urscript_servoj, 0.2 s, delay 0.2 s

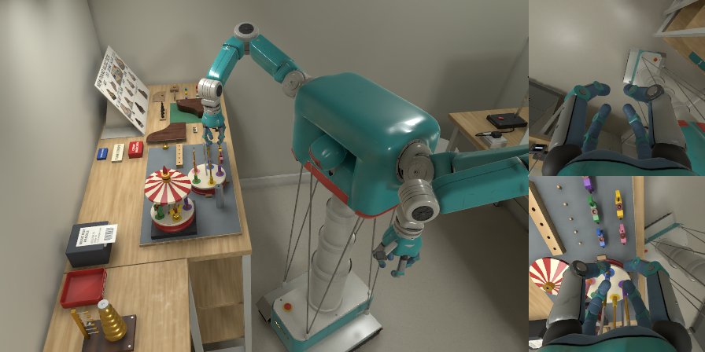R joints 37 105 -47 129 -84 72 115, 304 -435 150, -1 1 -100, -23 97 1, 30, tips 0 -21 123, 22 0 123, 0 22 123, -22 0 123. L joints 30 133 -25 143 -56 66 -1, 232 387 255, 0 -1 -100, 82 -58 0, 30, tips 0 22 123, 22 0 123, 0 -21 123, -22 0 123. Torso joints 512. Base. Camera 803 692 1010, -41 -64 -65, -85 53 2
servoj([0.6513, 1.8278, -0.8278, 2.2482, -1.4657, 1.2603, 1.9993]) # right
rq_move(195) # right
set_thumb([0.000, -0.021, 0.123]) # right
set_index([0.022, 0.000, 0.123]) # right
set_middle([0.000, 0.022, 0.123]) # right
set_ring([-0.022, 0.000, 0.123]) # right
servoj([0.5188, 2.3137, -0.4415, 2.4953, -0.9832, 1.1492, -0.0222]) # left
rq_move(194) # left
set_thumb([0.000, 0.022, 0.123]) # left
set_index([0.022, 0.000, 0.123]) # left
set_middle([0.000, -0.021, 0.123]) # left
set_ring([-0.022, 0.000, 0.123]) # left
set_torso([0.512])
set_base([0.000, 0.000, 0.0000])

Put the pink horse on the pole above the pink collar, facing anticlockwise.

servoj([0.4875, 1.8520, -0.9329, 2.2656, -1.6296, 1.0435, 1.8365]) # right
set_ring([-0.021, 0.000, 0.123]) # right
set_index([0.021, 0.000, 0.123]) # left
set_ring([-0.021, 0.000, 0.123]) # left
set_base([0.000, 0.000, 0.0002])
